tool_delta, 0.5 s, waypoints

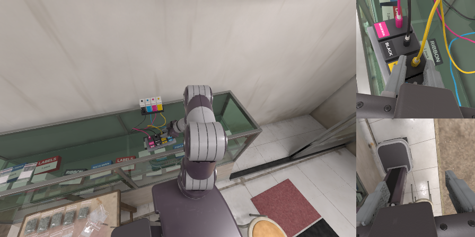R 407 506 -279, 0 100 0, 28 0 -96, 94. L -91 713 455, -69 71 13, 14 -5 99, 31. Base. Head 74 51. Camera 787, 0 78 63, 100 0 0

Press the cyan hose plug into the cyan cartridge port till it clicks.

R500500500 L491514465500487496500 B500500500
